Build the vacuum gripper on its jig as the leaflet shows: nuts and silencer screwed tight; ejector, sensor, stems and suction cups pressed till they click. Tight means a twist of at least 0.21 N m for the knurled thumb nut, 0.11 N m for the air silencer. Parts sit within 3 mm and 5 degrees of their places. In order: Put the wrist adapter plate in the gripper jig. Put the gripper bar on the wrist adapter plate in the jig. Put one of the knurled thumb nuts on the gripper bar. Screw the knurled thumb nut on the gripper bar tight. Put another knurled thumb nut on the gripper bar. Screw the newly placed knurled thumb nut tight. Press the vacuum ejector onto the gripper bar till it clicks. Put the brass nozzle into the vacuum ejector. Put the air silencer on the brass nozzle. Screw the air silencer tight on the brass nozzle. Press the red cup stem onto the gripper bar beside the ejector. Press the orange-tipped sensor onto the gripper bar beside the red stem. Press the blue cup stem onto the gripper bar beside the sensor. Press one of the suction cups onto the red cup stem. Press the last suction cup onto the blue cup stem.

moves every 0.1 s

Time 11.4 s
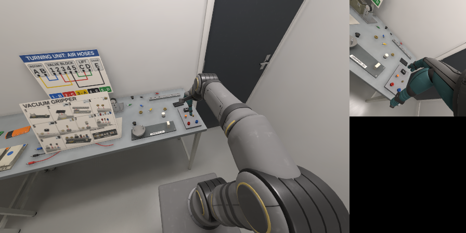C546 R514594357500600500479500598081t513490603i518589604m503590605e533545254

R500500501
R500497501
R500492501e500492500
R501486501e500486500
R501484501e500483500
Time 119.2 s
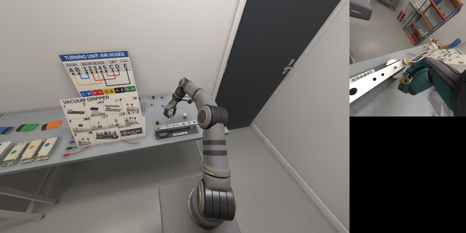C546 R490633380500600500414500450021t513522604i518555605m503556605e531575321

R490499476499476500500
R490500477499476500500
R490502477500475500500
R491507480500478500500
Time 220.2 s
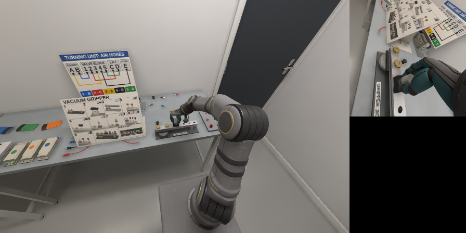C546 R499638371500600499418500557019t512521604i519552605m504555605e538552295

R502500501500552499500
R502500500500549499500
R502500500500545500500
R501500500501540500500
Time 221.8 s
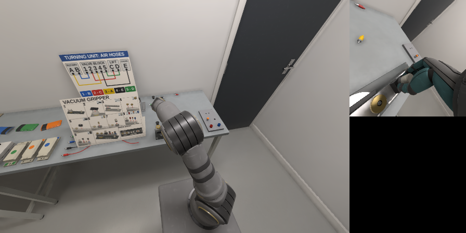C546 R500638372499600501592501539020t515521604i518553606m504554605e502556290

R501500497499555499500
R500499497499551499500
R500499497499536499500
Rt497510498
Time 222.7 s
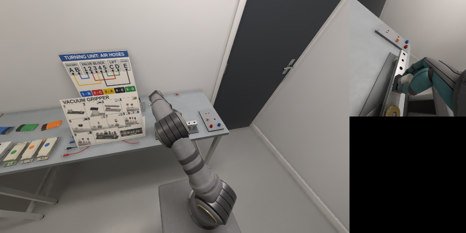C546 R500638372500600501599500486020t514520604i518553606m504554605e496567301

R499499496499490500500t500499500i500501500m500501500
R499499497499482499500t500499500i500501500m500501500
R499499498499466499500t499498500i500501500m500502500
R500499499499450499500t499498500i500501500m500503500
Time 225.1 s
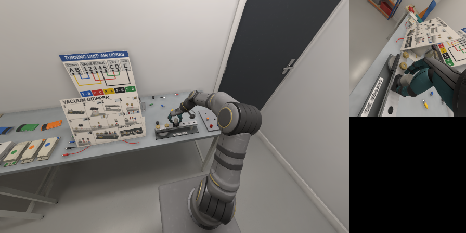C546 R498638371500600500400500503037t513514605i518564605m504564605e542558304

R502501500499433500500t500501500m499499500
R502501500499445500500t500505500i500495500m499495500
R501500500499464500500m500495500
R501500500500482500500t499505500i500495500m500495500
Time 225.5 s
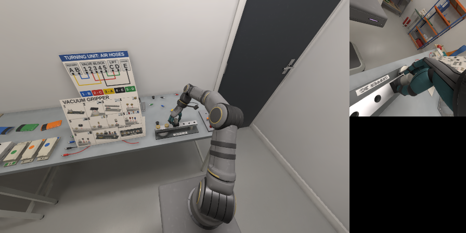C546 R499638371500600500419500442030t513518605i518561605m503560605e540570316

Rt499505500i500495500m500495500
Rt500505500i500495500m500495500
Rt500499500i500495500m500495500
Ri500495500m500495500
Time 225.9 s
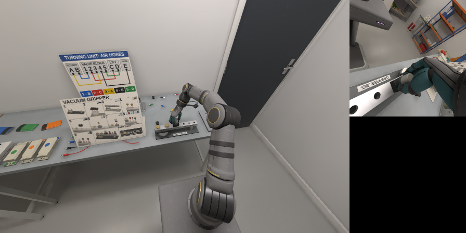C546 R499638371500600500422500437023t513520605i518555605m503555606e539571317

Rt500506498i500498499m500499499
Rt501515496i500495498m500498498
Rt501521494i499491497m500496498
Rt501521494i499489497m500494498
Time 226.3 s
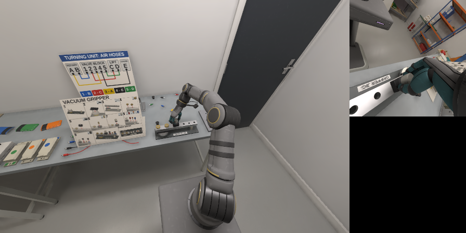C546 R499638371500600500422500437020t513522604i518554605m503555605e539571317

hold
R499499500500504500500t501519494i500489496
R499500500500519500500
R499500500500536500500
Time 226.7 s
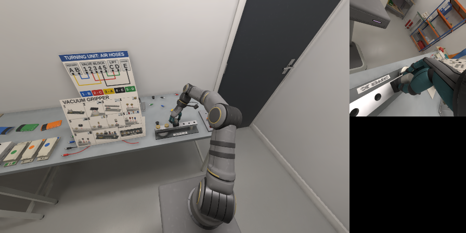C546 R499638371500600500416500445019t513522604i519554605m503554605e540571317

R499499500500549500500
R499499500500554500500t501514497i499493498m501496499
R500499500500556500500t502515496
R500500500500556500500t502517495i499492497m501495498
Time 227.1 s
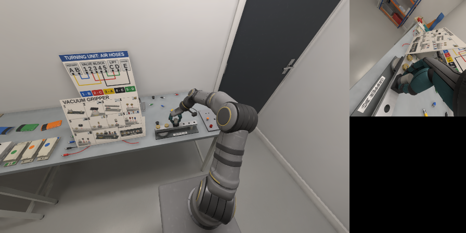C546 R499638371500600500400500502020t512522605i518553605m503554605e542560306

R501500500500557500500t502519494i499490497
R501500501500556500500t503520494m500494498
R501500501500556500500
R501500501500555500500m500493497
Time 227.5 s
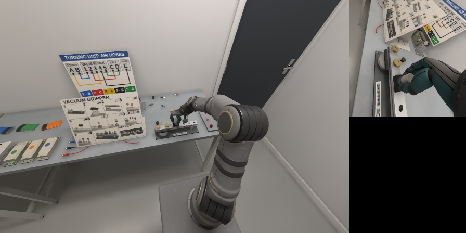C546 R499638371500600499421501561019t512523604i519554605m503555605e538552294

R501500500500551500500
R502500500501547500500
R502500500501542500500
R501500500501539500500t503517494i498487495
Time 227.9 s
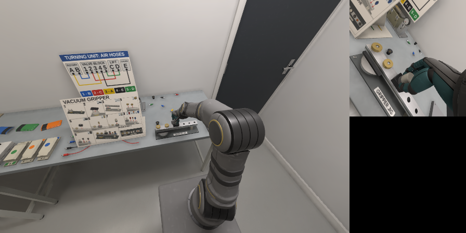C546 R499638371500600499462501593019t513524604i519555605m503555605e529548286

R501500500500537500500
R501500500500537500500
R501500500500540499500
R502499500500545498500
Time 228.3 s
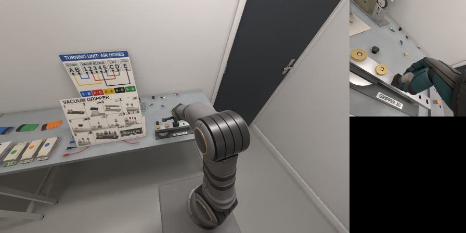C546 R499638371498600499504501600019t513524604i517556605m503556605e521547283

R502499500501550498500
R503499500501553497500t501515496m501491497
R503499500501555497500
R502499500500556498500
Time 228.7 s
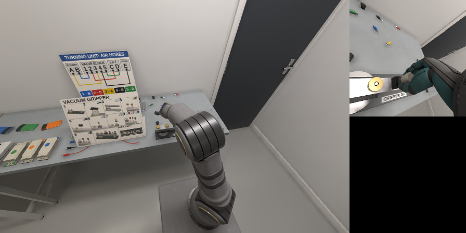C546 R499638371499600500559501581019t514523604i518555605m503555605e511550284

R502499499500551498500
R502499498499545499500t501518494i499487496m500493497
R502499497499540498500
R503500497499537499500t505518494
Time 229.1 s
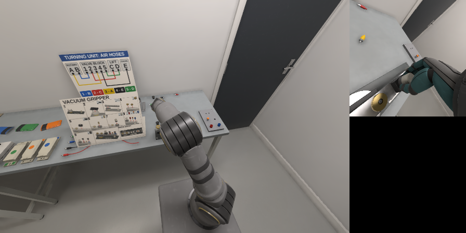C546 R499638371499600500590501543019t510524604i518555605m503556605e501556289

R503500497499537498500
R503499497499536499500
R502499496499536499500
R501499498499535499500t508518494m501494498
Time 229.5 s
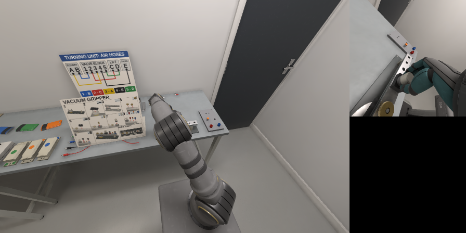C546 R500638371499600500600500504018t508523604i518555605m503553604e496563296

R501500498499526499500
Rt511519495m500496499
R501499500500506500500
R501499501
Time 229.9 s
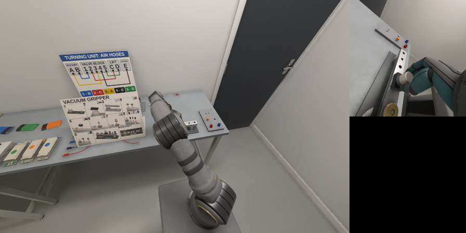C546 R500638371500600500599500486017t508524604i518555605m503551604e495567300

Rt512518494i499486495
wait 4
Rt508510498i500492498m500499500
Rt501501500i500499500m500499500
Rt500499500i500501500m500501500
Rt500499500i499502500m500502500
Rt501498500i500502500m500503500
Rt501498500i500502500m500503500
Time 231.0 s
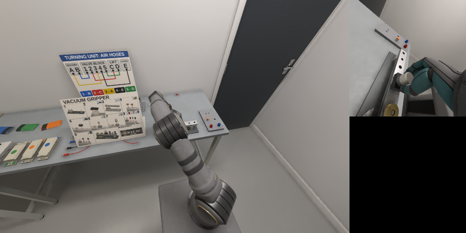C546 R500638371500600500599500486022t507521604i518558605m503554604e495567300

Rt503492500i500507500m500509500
Rt504493500i500506500m500509501
Rt504496500
Rm500503501
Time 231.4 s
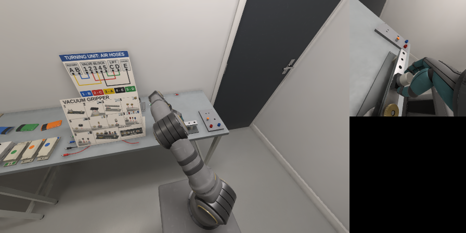C546 R500638371500600500599500486036t512514604i518564605m503563605e495567300

hold
hold
Rm500501500
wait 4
R501500500
hold
hold
R501499502500498500500
R501499503500496500500
R501499503500490500500
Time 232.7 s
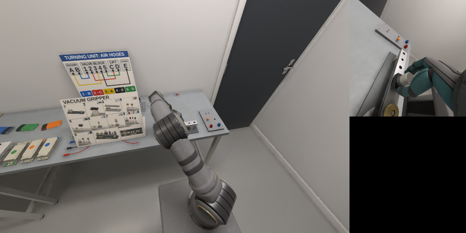C546 R500638371500600500599500487037t512514604i518564605m503564606e495567300

R501499502500484500500
R501499501500473500500
R501499500500464500500
R500499500500458500500
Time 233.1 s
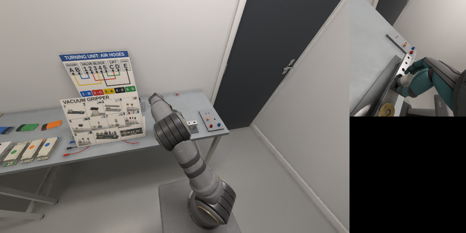C546 R500638372500600500599500513037t512514604i518564605m503564606e496563296

R500499500500457500500t501503500i500497500m500497500
R500500500500467500500t501505500i500495500m500494500
R500500500500479500500i500495500
Rt500504500i500495500m500494500
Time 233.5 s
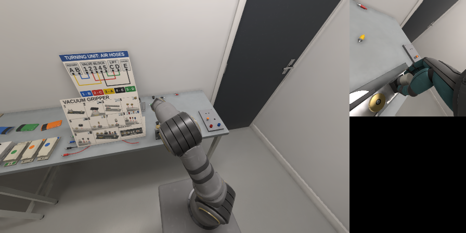C546 R500638372500600500586500550029t513518604i518560605m503559606e501556290

Rt500503500i500495500m500494500
Rt500503500i500495500m500494500
Rt500499500i500494500m500494500
Rt500501500i500498499m500499499
